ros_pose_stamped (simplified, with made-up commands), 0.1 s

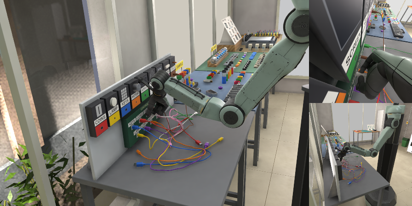R 479 -527 957, 47 -18 -86, -73 -64 -26, 0, tips 20 42 128, 24 68 131, 8 55 76, -14 52 67. Base. Camera 825 768 1550, -26 -89 -36, -95 31 -8
pose: {position: {x: 0.4788, y: -0.5272, z: 0.9565}, orientation: {x: -0.866, y: 0.425, z: -0.260, w: 0.023}}
gripper: {position: 0.0000}
thumb: {thumb_x: 0.0197, thumb_y: 0.0424, thumb_z: 0.1277}
index: {index_x: 0.0244, index_y: 0.0675, index_z: 0.1311}
middle: {middle_x: 0.0083, middle_y: 0.0545, middle_z: 0.0758}
ring: {ring_x: -0.0136, ring_y: 0.0516, ring_z: 0.0670}
base: {forward: 0.0000, left: 0.0000, turn_left: 0.000}

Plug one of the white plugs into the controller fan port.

pose: {position: {x: 0.4881, y: -0.5326, z: 0.9564}, orientation: {x: -0.865, y: 0.426, z: -0.263, w: 0.021}}
thumb: {thumb_x: 0.0259, thumb_y: 0.0653, thumb_z: 0.1142}
index: {index_x: 0.0299, index_y: 0.0451, index_z: 0.1150}
middle: {middle_x: 0.0083, middle_y: 0.0545, middle_z: 0.0759}
ring: {ring_x: -0.0136, ring_y: 0.0515, ring_z: 0.0671}
